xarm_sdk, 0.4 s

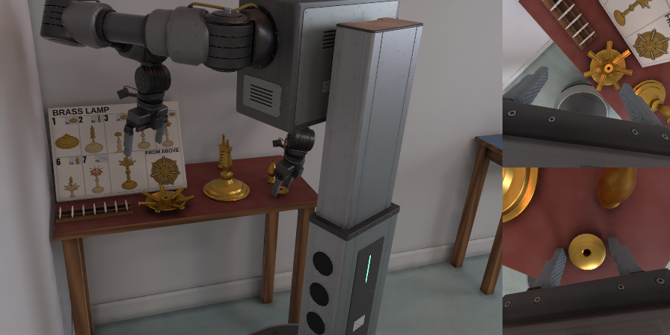R 326 -209 717, 29 5 -95, 19 -98 0, 66. L 456 234 943, 24 4 -97, 22 -98 1, 110. Base. Camera -706 910 1496, 66 -62 -42, -67 -74 4
right.set_servo_cartesian([325.6, -209.2, 717.2, 179.8, -17.3, 11.1])
right.set_gripper_position(509)
left.set_servo_cartesian([455.9, 234.4, 943.4, 179.1, -14.3, 13.0])
left.set_gripper_position(850)
base.move(0.0, 0.0, 0.0)

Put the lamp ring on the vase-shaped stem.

right.set_servo_cartesian([325.5, -208.8, 721.7, 179.8, -17.4, 11.1])
right.set_gripper_position(332)
left.set_servo_cartesian([456.0, 234.3, 943.4, 179.1, -14.3, 13.0])
